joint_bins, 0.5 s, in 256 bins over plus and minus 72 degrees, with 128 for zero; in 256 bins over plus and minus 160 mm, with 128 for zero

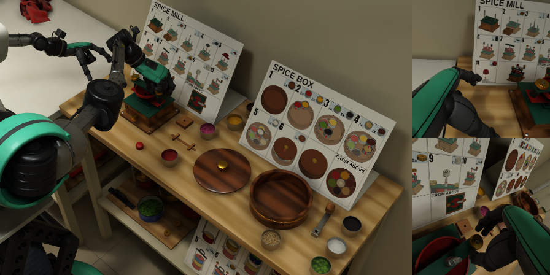R joints 74 -16 -80 31 34 -93 106, 587 23 143, 0 0 -100, 53 -85 0, 34, tips 15 22 124, 24 71 126, 7 71 125, -10 40 66, -21 39 59. L joints 44 68 -65 91 91 -18 35, 548 280 127, 17 -66 -73, -97 -23 -2, 96, tips 15 12 123, 24 -106 124, 6 -105 125, -10 -41 66, -21 -39 59. Torso joints 413. Base. Camera -247 -918 1231, 52 46 -72, 66 -75 0

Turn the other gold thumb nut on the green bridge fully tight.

132 140 126 151 134 121 132 90 128 128 128 128 128 128 128 128 128 128 128 128 128 128 128 135 124 125 137 74 112 183 196 128 114 129 128 139 129 128 139 128 128 128 128 128 128 128 129 128 128 128
